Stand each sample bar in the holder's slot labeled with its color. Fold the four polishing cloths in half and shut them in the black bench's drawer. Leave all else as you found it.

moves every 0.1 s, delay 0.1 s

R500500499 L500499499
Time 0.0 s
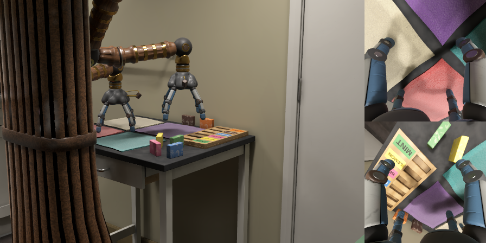C512 R500598768500600500424500566195t500390679i609500679m500609679r391500679e405531726 L421622819500600500575500434195t500610679i610500679m500390679r390500679e356558737

Ri503500499r497500499
Ri513500494r487500494
R500499498i523500489r477500489
Ri526500486r474500486
Ri521500486r479500486
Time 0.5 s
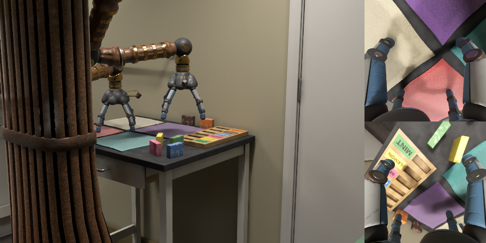C512 R500598768500600500424500566195t500390679i627500671m500609679r373500671e405531726 L421622819500600500575500434195t500610679i610500679m500390679r390500679e357558737

Ri513500490r487500490
Ri505500496r495500496
Ri505500496r495500496
Ri504500496r496500496
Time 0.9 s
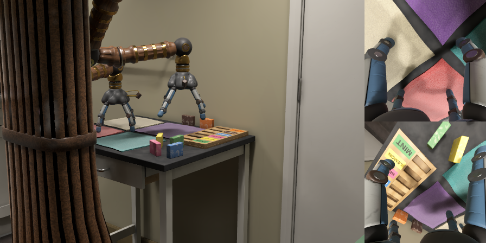C512 R500598768500600500424500565195t500390679i643500661m500609679r357500661e405531726 L421622819500600500575500434195t500610679i610500679m500390679r390500679e356558737

Re504505495
Ri503500497r497500497e508513487
Ri503500497r497500497e512518481
Re514518480
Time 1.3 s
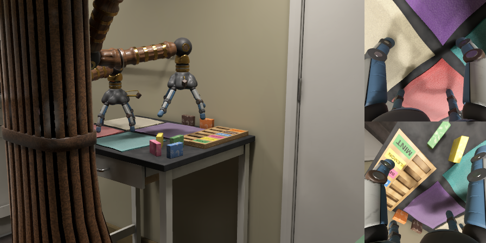C512 R500598768500600500424500566195t500390679i643500661m500609679r357500661e406534723 L421622819500600500575500434195t500610679i610500679m500390679r390500679e356558737

Re515517481
Ri503500497r497500497e515517481
Re516516481
Ri503500497r497500497e517515481
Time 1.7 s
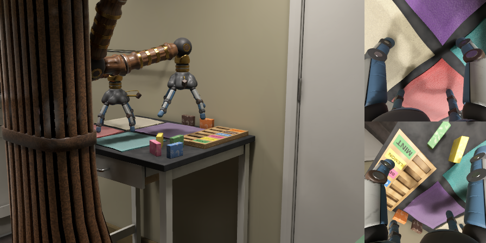C512 R500598768500600499424501566195t500390679i641500662m500609679r359500662e412541714 L421622819500600500575500434195t500610679i610500679m500390679r390500679e356558737

Ri503500497r497500497e518514482
Ri503500497r497500497e519514482
Ri503500497r497500497e519513483
Ri503500497r497500497e519512483
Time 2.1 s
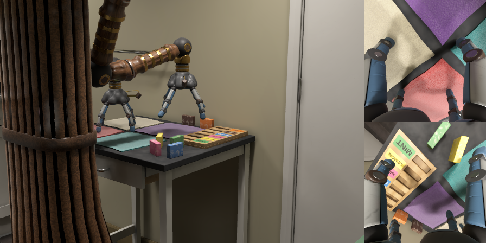C512 R500598768501600499424501565195t500390679i639500663m500609679r361500663e419547705 L421622819500600500575500434195t500610679i610500679m500390679r390500679e356558737

Ri503500497r497500497e520511483
Re521510484
Ri505500496r495500496e521509485
Ri506500495r494500495e521509485
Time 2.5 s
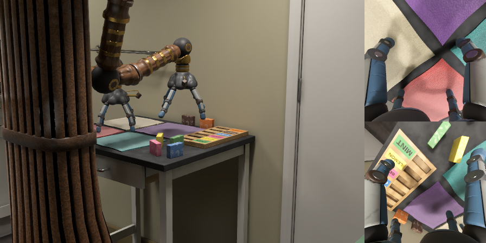C512 R500598768501600499424501566195t500390679i637500665m500609679r363500665e427552698 L421622819500600500575500434195t500610679i610500679m500390679r390500679e357558737

Re521508485
Ri505500496r495500496e521507486
Ri505500496r495500496e521506487
Ri505500496r495500496e521505488
